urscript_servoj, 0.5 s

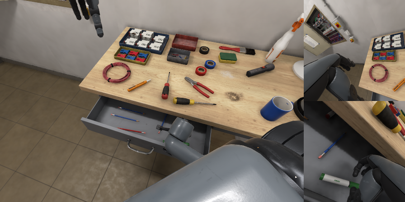R joints -29 23 -26 118 -14 -84 78, 299 -280 801, -25 14 -96, 56 -78 -26, 14, tips 17 24 108, 26 65 109, 6 44 65, -13 42 58. L joints 112 36 -80 74 -98 79 -117, 593 -84 1291, 0 0 -100, -100 0 0, 96, tips 17 13 122, 29 -106 123, 6 -107 125, -18 -107 121. Torso joints 773. Camera 115 -33 1518, 52 -26 -81, -45 -89 0
servoj([-0.5046, 0.4054, -0.4491, 2.0570, -0.2523, -1.4653, 1.3679]) # right
rq_move(217) # right
set_thumb([0.017, 0.024, 0.108]) # right
set_index([0.026, 0.065, 0.109]) # right
set_middle([0.006, 0.044, 0.065]) # right
set_ring([-0.013, 0.042, 0.058]) # right
servoj([1.9525, 0.6320, -1.3981, 1.2902, -1.7080, 1.3774, -2.0365]) # left
rq_move(0) # left
set_thumb([0.017, 0.013, 0.122]) # left
set_index([0.029, -0.106, 0.123]) # left
set_middle([0.006, -0.107, 0.125]) # left
set_ring([-0.018, -0.107, 0.121]) # left
set_torso([0.773])

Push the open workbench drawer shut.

servoj([-0.6008, 0.4607, -0.6469, 2.3202, -0.6165, -1.6066, 1.4637]) # right
rq_move(206) # right
set_thumb([0.018, 0.022, 0.107]) # right
set_index([0.026, 0.069, 0.108]) # right
set_middle([0.006, 0.044, 0.074]) # right
set_ring([-0.013, 0.040, 0.067]) # right
servoj([1.9531, 0.6338, -1.3973, 1.2910, -1.7072, 1.3781, -2.0373]) # left
